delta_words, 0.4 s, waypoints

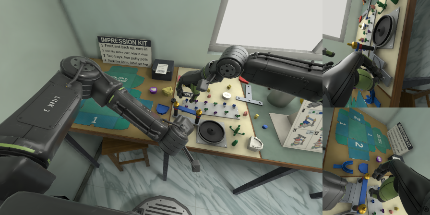R 100 408 390, 1 100 0, -73 0 68, 29, tips 15 25 124, 24 69 126, 6 69 125, -10 40 66, -22 39 59. L 68 534 300, -26 90 34, -76 2 -65, 0, tips 11 -39 123, 22 -43 121, 7 -52 124, -10 -41 61, -22 -40 55. Base. Camera 562, 0 77 64, 100 0 0

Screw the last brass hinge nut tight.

R left 10 up 2 away 6 ccw 18 open 1t500500500i500500500m500501500r500500500l500500500 L left 4 down 10 near 2 tipnear 1t503497500i504489505m500501500r500500500l501500500 B500499500
